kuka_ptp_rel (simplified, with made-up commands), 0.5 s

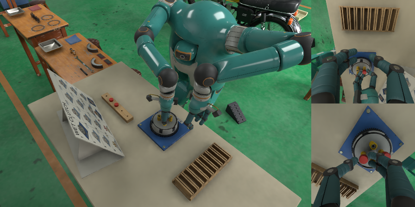R joints 108 -2 -71 50 86 -90 -148, 441 198 108, 0 -1 -100, -74 -67 0, 23, tips 0 -21 145, 12 19 147, -12 20 147. L joints 137 89 -123 110 -68 76 36, 427 348 205, -1 1 -100, 100 -1 -1, 27, tips 0 23 145, 12 -22 146, -12 -22 146. Torso joints 461. Base. Camera 882 630 848, -46 -52 -72, -76 65 1

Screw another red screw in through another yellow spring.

R: PTP_REL {A1 0.00, A2 -0.10, A3 0.03, A4 -0.11, A5 0.03, A6 -0.06, A7 -0.65}
R: GRIP(13.8)
R: SET_thumb({thumb_x 0.0, thumb_y 3.2, thumb_z -0.3})
R: SET_index({index_x 0.0, index_y -4.7, index_z 0.0})
R: SET_middle({middle_x 0.0, middle_y -5.9, middle_z 0.0})
L: GRIP(27.6)
